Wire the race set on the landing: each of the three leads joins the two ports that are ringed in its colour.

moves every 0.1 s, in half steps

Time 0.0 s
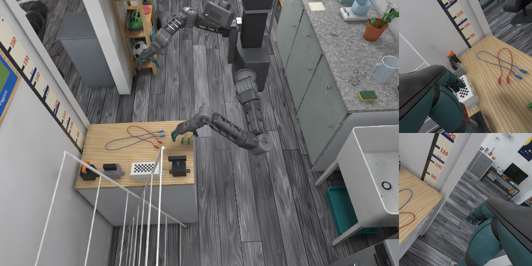C557 R420789562500600500400500498096t515488623i521606624m504606625r487607622e479764644 L476808451500600500600500503096t515512623i521394624m504394625r487393622e572812438

hold
Rm500498500
Ri498500500m500481499r500489501
Ri496500500m500456485r500458494
Ri495500500m502446462r502437467
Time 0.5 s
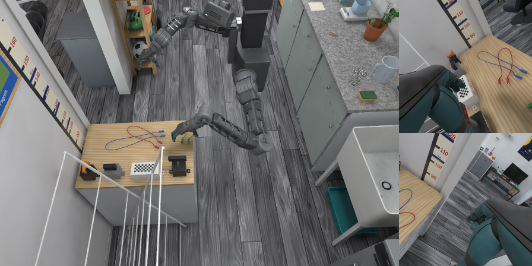C557 R420789562500600500400500498091t515488623i519605624m504582622r487588622e479764644 L476808451500600500600500503096t515512623i521394624m504394625r487393622e572812438

Rm502461457r503451448
Ri498500500m502484471r502480459
Rr501497481
Rm500499494r500499493
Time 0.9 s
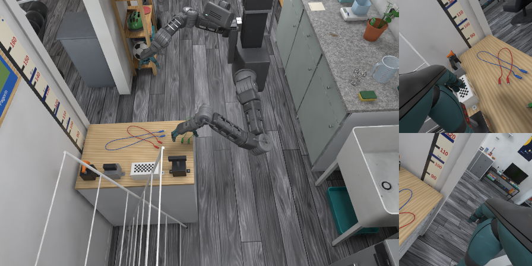C557 R420789562500600500400500498071t515488623i515605624m506544579r490540571e479764644 L476808451500600500600500503096t515512623i521394624m504394625r487393622e572812438

Rt500501500i500499500m500500495r500500495
R506504492501498498500t500512501i500489501
R520510480504496498500t500515501i500487501
R536518460508492499500t500513498i500485494
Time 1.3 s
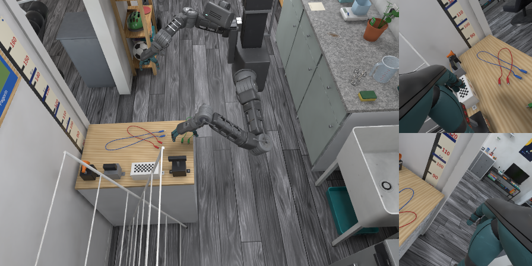C557 R422789561501600501400501496056t515498624i515595625m506544574r490540567e479764643 L476808451500600500600500503096t515512623i521394624m504394625r487393622e572812438

R554526441511490499500t500511492i500486486
R559528439511488499500t501512484i501487484
R548522452508490499500t501510485i501490489
R527512473504494498500t500511490i501490496
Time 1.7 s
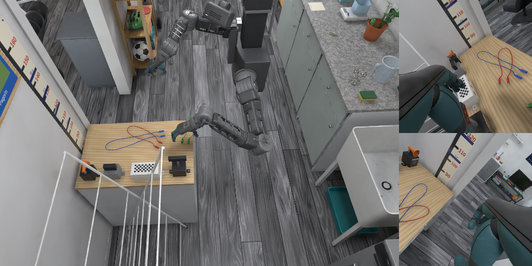C557 R432794550501600508401502489030t517514610i516576608m506544574r490540567e479764635 L476808451500600500600500503096t515512623i521394624m504394625r487393622e572812438

R511506491t501511496
R501502498t500506499i500495500
Ri500496500
hold
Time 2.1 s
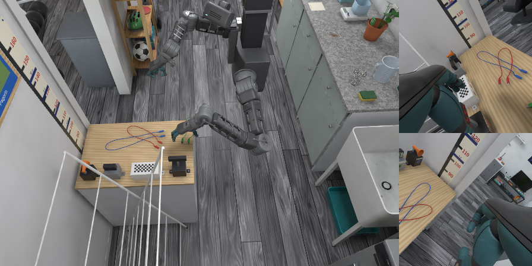C557 R434795549501600509401502488017t517523606i517569608m506544574r490540567e479764634 L476808451500600500600500503096t515512623i521394624m504394625r487393622e572812438

hold
Rt501503500
Rt500502500i500497499r500500499 B500501502
Rt501509497i502491496m500500497r500500497 B500503508
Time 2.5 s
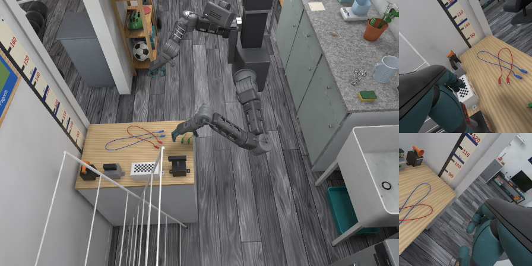C557 R434795548501600509401502488014t517526606i517565607m506544574r490540566e479764634 L476808451500600500600500504096t515512623i521394624m504394625r487393622e572812438

Rt500503499i500497499m500500499r500500499 B500505516
Rt500500501i499504501m500500501r500500501 B500508525
Ri499506502 B500511533
B501515541
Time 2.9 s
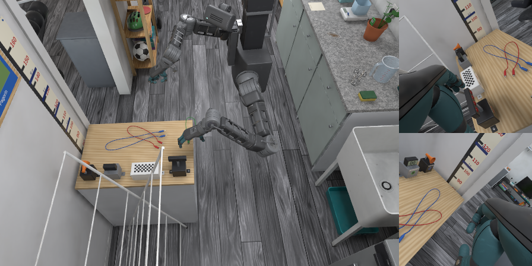C557 R436795534501600509402502480012t517527606i517567607m506543574r490540566e476764625 L486808441500600500599500511096t515512623i521394624m504394625r487393622e581812435

B501518548
B502520555
B503522561
B504525567
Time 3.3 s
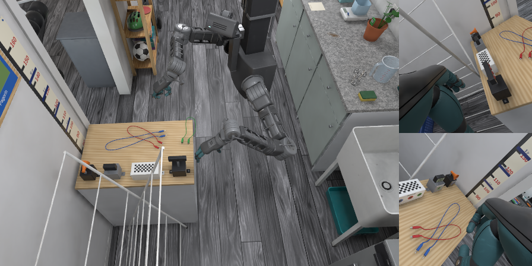C557 R444795505499600509406502465013t517527607i517567607m506543574r490540566e469764603 L508808421500600500596500527096t515512623i521394624m504394625r487393622e602812431

B506528573
B508530578
B510532582
B513532584
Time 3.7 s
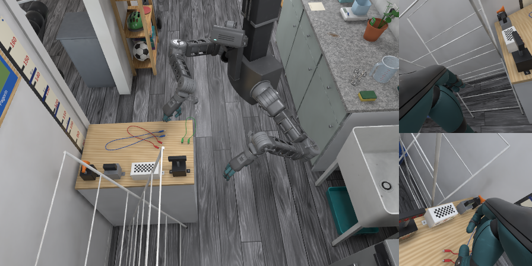C557 R461795466497600509416503445013t517527607i517567607m506543574r490540566e464764568 L543808398500600500588500548096t515512623i521394624m504394625r487393622e631812429

B515532586
B517532588
B520532589
B522531589
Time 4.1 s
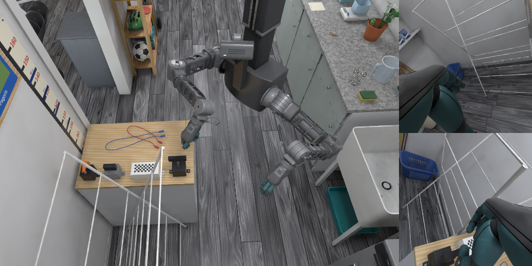C557 R486795427495600508433503426013t517527607i517567607m506543574r490540566e464764527 L582808381500600500573500568096t515512623i521394624m504394625r487393622e660812433

B523529588
B524526586
B524523584
B524521581
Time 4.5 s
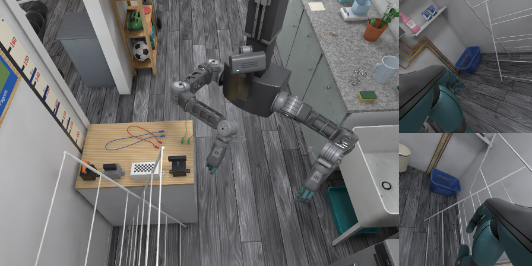C557 R516795396494600506453503412013t517527607i517567607m506543574r490540566e471764487 L620808374500600500555500584096t515512623i521394624m504394625r487393622e684812444

B524518577
B523515571
B522513566
B520511560
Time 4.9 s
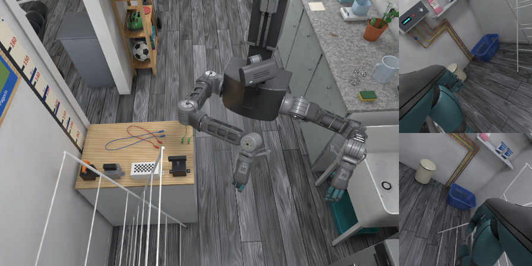C557 R543795377493600505471503404013t517527607i517567607m506543574r490540566e481764456 L649808376500600500537500593096t515512623i521394624m504394625r487393622e698812457

B518508553
B515506546
B512505539
B510504531
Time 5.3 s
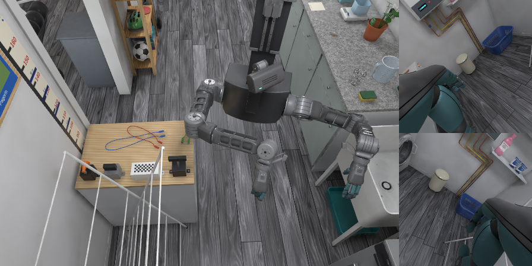C557 R560795368492600504483502401013t517527607i517567607m506543574r490540566e490764437 L665808381500600500525500597096t515512623i521394624m504394625r487393622e705812468

B507502523
B505501514
hold
hold
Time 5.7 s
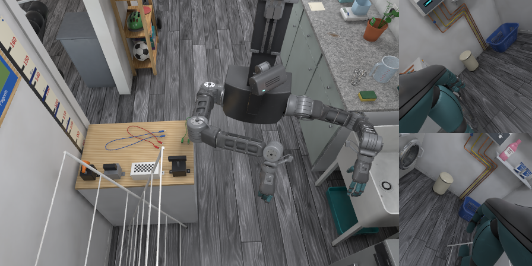C557 R565795366492600504487502401013t517527607i517567607m506543574r490540566e493764431 L670808382500600500522500598096t515512623i521394624m504394625r487393622e706812472

hold
hold
hold
hold
R502498501500500497500
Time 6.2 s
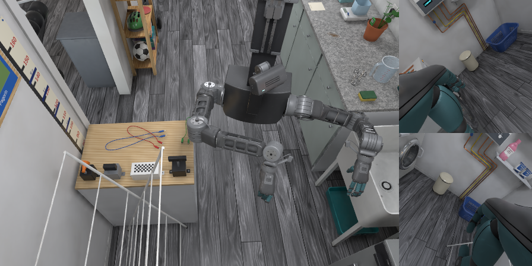C557 R565795366492600503487502401013t517527607i517567607m506543574r490540566e493764431 L670808382500600500522500598096t515512623i521394624m504394625r487393622e706812472

R507494504502500491500
R514490509503500484500
R521482512505498475500
R526472519508498465500
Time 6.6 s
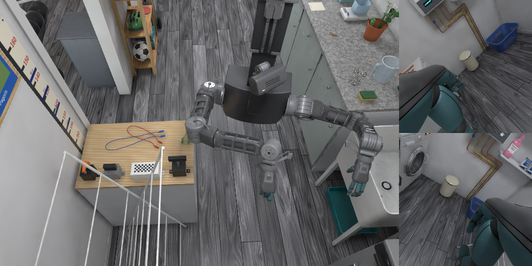C557 R569792368505600506488507401013t517527607i517567607m506543574r490540566e491765431 L670808382500600500522500598096t515512623i521394624m504394625r487393622e706812472

R531458526510498456500
R532444530512498448500
R531426534513500441500
R525408539515500432500
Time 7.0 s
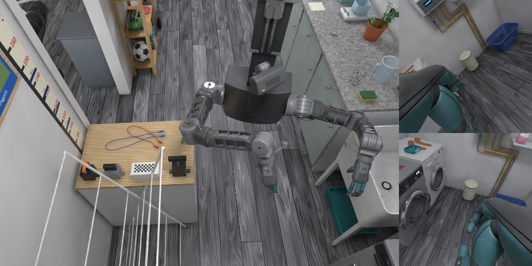C557 R576779375542590514493518402013t517527607i517567607m506544574r490540566e486769432 L670808382500600500522500598096t515512623i521394624m504394625r487393622e706812472

R515388544518500426500
R501368548519498422500e450526513
R482348553521498419500
R457332561522498414500
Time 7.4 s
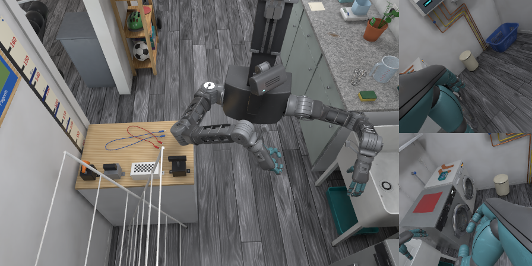C557 R577750385582552524508531405013t517527607i517567607m506544574r490540566e476774434 L670808382500600500522500598096t515512623i521394624m504394625r487393622e706812472

R431322567524496413500
R401316574525494411500
R375314581522490411500e439538532
R352314593518488413500
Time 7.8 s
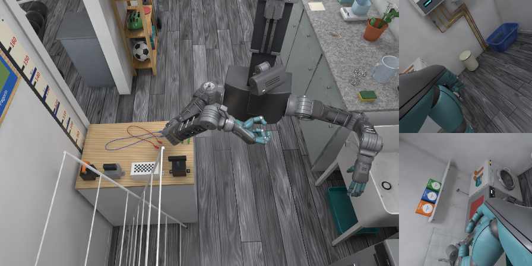C557 R556710401594491532533533411013t517527607i517567607m506544574r490540566e464781439 L670808382500600500522500598096t515512623i521394624m504394625r487393622e706812472

R332314607504488417500
R318312621486494420500
R310300643455508423500
R304282678417534425500
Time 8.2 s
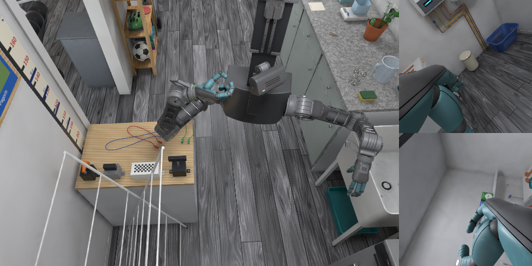C557 R519669428578451539541494409013t517527607i517567607m506544574r490540566e454784446 L670808382500600500522500598096t515512623i521394624m504394625r487393622e706812472

R311284710387560429500e493436515
R335316719381578434500e506424508
R364358709392582438500e512426507
R385396696407578440500e515428510
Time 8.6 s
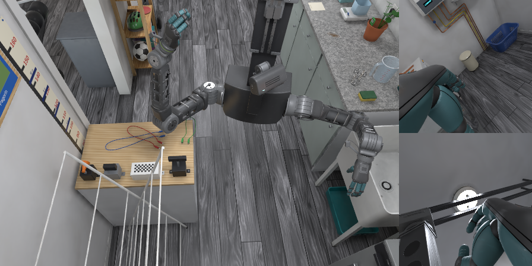C557 R486635471576448539479424439013t517527607i517567607m506544574r490540566e454770449 L670808382500600500522500598096t515512623i521394624m504394625r487393622e706812472

R401424686418572442500e518432510
R412448674427568444500e518436513
R422466662438562446500e517440514
R430482645447554448500e517448514
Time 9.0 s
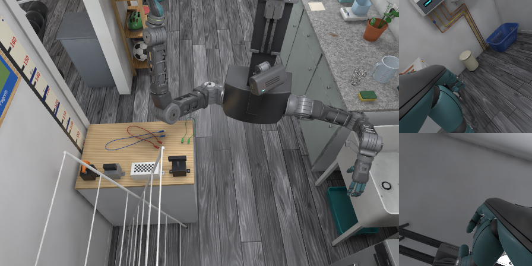C557 R468625506571437533434425498013t517527607i517567607m506544574r490540566e457757452 L670808382500600500522500598096t515512623i521394624m504394625r487393622e706812472

R440492627455546451500e518454513
R451500608462538458500e518460513
R461504587470530464500e516466508
R469506568478524471500e515472507
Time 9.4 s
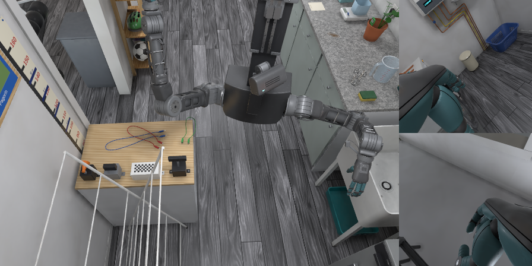C557 R458626527560427533420450533013t517527607i517567607m506544574r490540566e459749455 L670808382500600500522500598096t515512623i521394624m504394625r487393622e706812472

R479506547484516479500
R486504530490510487500
R495500512495504493500
R499500504
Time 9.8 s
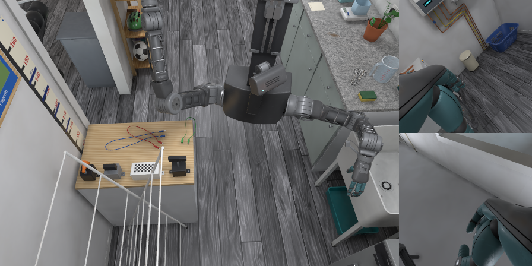C557 R455626532556424534419459541013t517527607i517567607m506544574r490540566e460747456 L670808382500600500522500598096t515512623i521394624m504394625r487393622e706812472

hold
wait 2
R500502500
R496506507496498499500
R492512519490498497500
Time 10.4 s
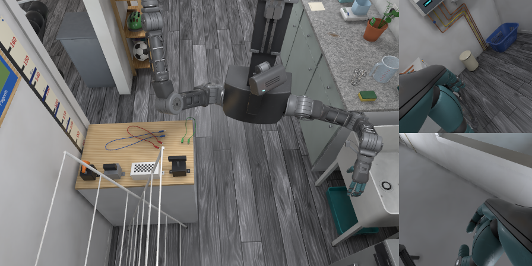C557 R455627533555425535418459541013t517527607i517567607m506544574r490540566e461746456 L670808382500600500522500598096t515512623i521394624m504394625r487393622e706812472

R487518531484496494500
R481528541479492490500
R475538552473490488500
R468548560468488486500
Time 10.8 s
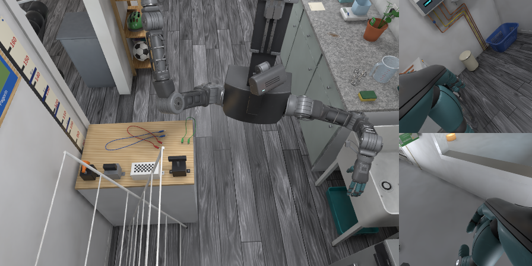C557 R451632541549427548414470542013t517527607i517567607m506544574r490540566e463745455 L670808382500600500522500598096t515512623i521394624m504394625r487393622e706812472

R460560566462486483500
R453572565459484481500e515490494
R447586563455480476500e517488496
R440600559452476473500
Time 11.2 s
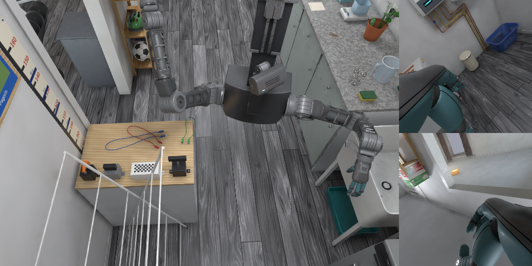C557 R441647556533439572408494538013t517527607i517567607m506544574r490540566e465743455 L670808382500600500522500598096t515512623i521394624m504394625r487393622e706812472

R435612550449474470500
R431624536446470468500e522486495
R428634521443466465500e521486497
R428642502443462462500e525484498
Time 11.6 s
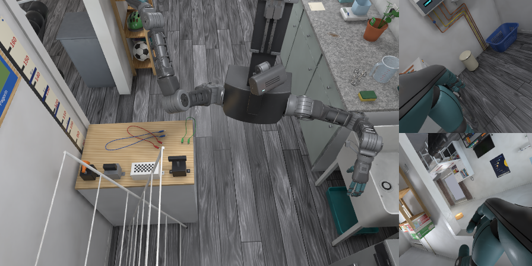C557 R426673564505466594404525515013t517527607i517567607m506544574r490540566e470741453 L670808382500600500522500598096t515512623i521394624m504394625r487393622e706812472

R432648482444458461500e529482496
R436654462443454460500e530482499
R442668451439454454500e523480504
R449698452434454445500e508478515
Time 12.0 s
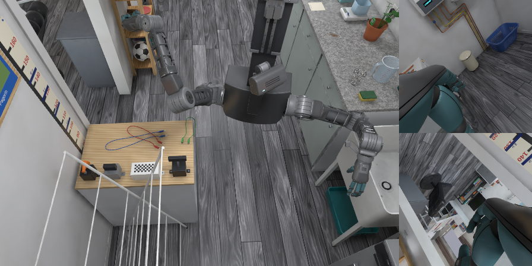C557 R412707558472509596418549472013t517527607i517567607m506544574r490540566e475738453 L670808382500600500522500598096t515512623i521394624m504394625r487393622e706812472

R458750470427462428500e480478533
R466782487429472420500
R468772491442482423500
R465734479459484434500e430514546
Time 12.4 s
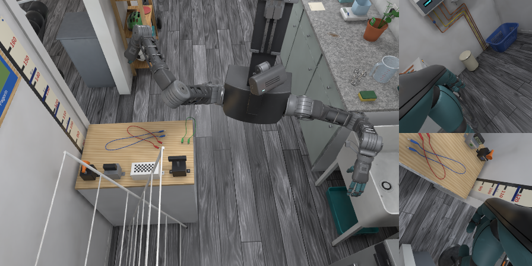C557 R404762552474564572456559432013t517527607i517567607m506544574r490540566e467736460 L670808382500600500522500598096t515512623i521394624m504394625r487393622e706812472

R464704465469482443500e438522537
R470688454473480451500e445524532
R483678449473480454500e449528530
R496668442472482458500e453530528
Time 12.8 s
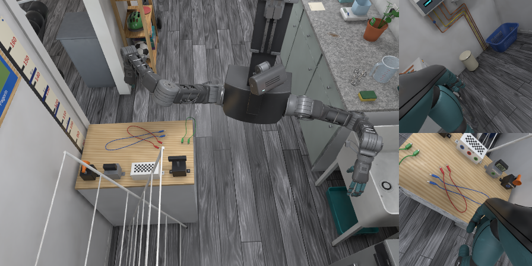C557 R400802543493583555488554417013t517527607i517567607m506544574r490540566e455741467 L670808382500600500522500598096t515512623i521394624m504394625r487393622e706812472

R507658438472484461500e457530527
R517646436473484464500e460530526
R524632434473484467500e465528526
R530616434472486471500
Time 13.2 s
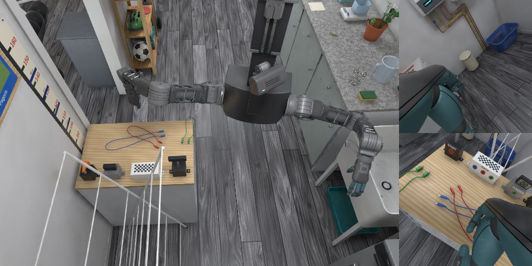C557 R404833529512592538510537408013t517527607i517567607m506544574r490540566e447747472 L670808382500600500522500598096t515512623i521394624m504394625r487393622e706812472

R532600433472488474500
R534588435475490477500
R533576439478492479500
R531562445479492482500
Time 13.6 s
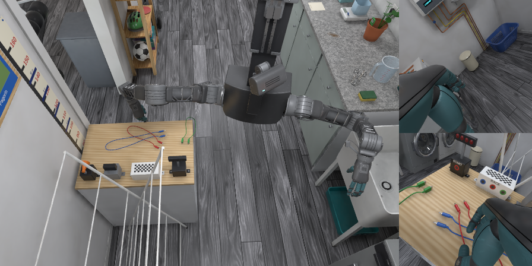C557 R411852515525594524522518404013t517527607i517567607m506544574r490540566e442753476 L670808382500600500522500598096t515512623i521394624m504394625r487393622e706812472

R530550452482494485500
R525540458485494487500
R521530465488496490500
R515522473488496493500
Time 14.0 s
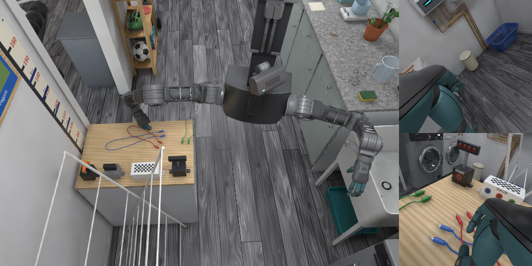C557 R417860506534593514527505404013t517527607i517567607m506544574r490540566e439756478 L670808382500600500522500598096t515512623i521394624m504394625r487393622e706812472

R510514482
R505508491497500497500
R503502497498500499500
hold
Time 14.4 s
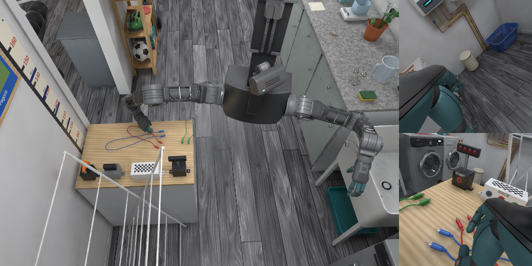C557 R418862503536593511528501404013t517527607i517567607m506544574r490540566e438757479 L670808382500600500522500598096t515512623i521394624m504394625r487393622e706812472

hold
hold
R515514504t501502499i500499500
R531532510t501506498i501495498m500500498r500501498
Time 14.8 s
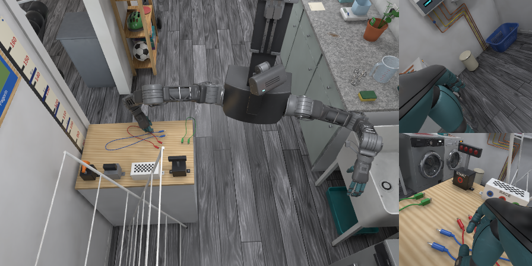C557 R420864504536593511528500404012t517528606i517567607m506543574r490540566e438757479 L669808382500600500522500598096t515512623i521394624m504394625r487393622e706812472

R547550519t500503499i500497499m500500499r500501500
R553558521501500498500t501506498i501494498m500500498r500500498e485516521
R543556518t500497501i500502501m500500502r500500501e484520523
R528548510m500500502
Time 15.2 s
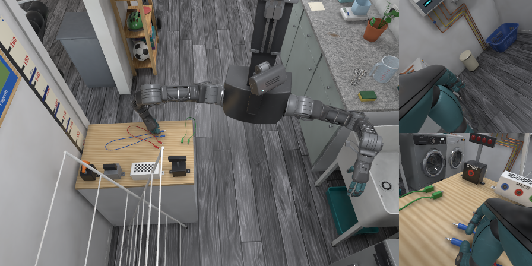C557 R429875507537592511528500404007t518531605i518564607m506543573r490540565e435761483 L670808382500600500522500598096t515512623i521394624m504394625r487393622e706812472

R512538507i499503502
R502532504
R496522505
R498512506
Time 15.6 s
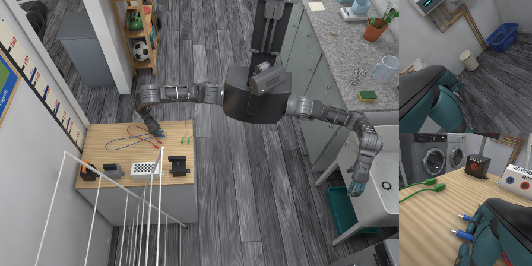C557 R430881508536592511528500404011t518528606i517566608m506543574r490541566e433765485 L670808382500600500522500598096t515512623i521394624m504394625r487393622e706812472

R499504504
hold
hold
hold
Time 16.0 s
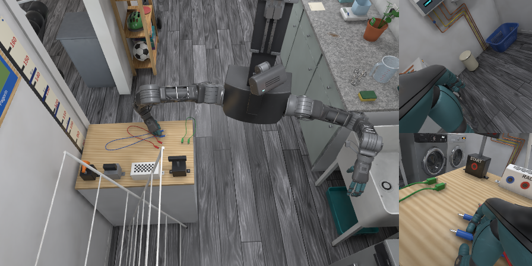C557 R430881509536592511528500404011t518528606i517566608m506543574r490541566e433765486 L670808382500600500522500598096t515512623i521394624m504394625r487393622e706812472

hold
hold
hold
R500502500t500505500i501495500
R500504500
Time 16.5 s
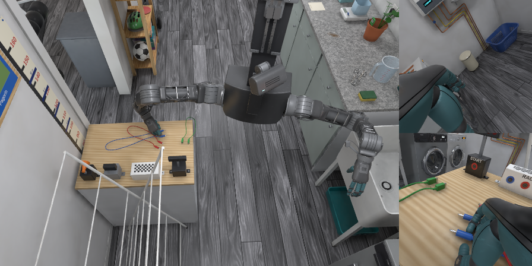C557 R430881508536593511528500404010t518529606i518565608m506543574r490541566e433765486 L670808382500600500522500598096t515512623i521394624m504394625r487393622e706812472

Ri501495500
Ri500495500
Ri500495500
Rt499502500i500495500
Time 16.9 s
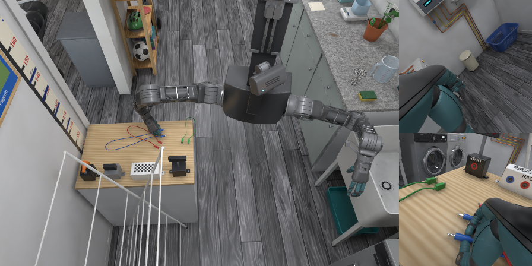C557 R430881508536593511528500404003t518533606i518558608m506543574r490541566e433765486 L670808382500600500522500598096t515512623i521394624m504394625r487393622e706812472

Rt500503500i500501500
R502504501t500502499i500498499m500500499
Rt500505497i501495497m500500497r500500497
Rt501507496i502491496
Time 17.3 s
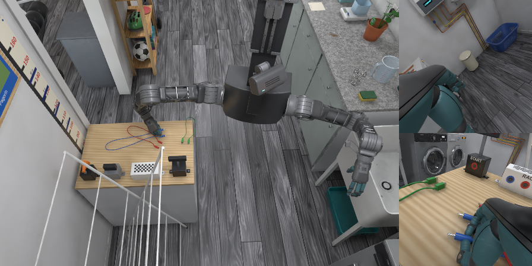C557 R430881508536593511528501404000t518535605i519557607m506543572r490541564e433765486 L670808382500600500522500598096t515512623i521394624m504394625r487393622e706812472

Rt501508496i502491496m500500497r500500497
R500496500t501509495i502491495m500500497r500500497
R500488500t501511495i501489495m500500497
R500474500t501509496i501491496m500500497r500500497
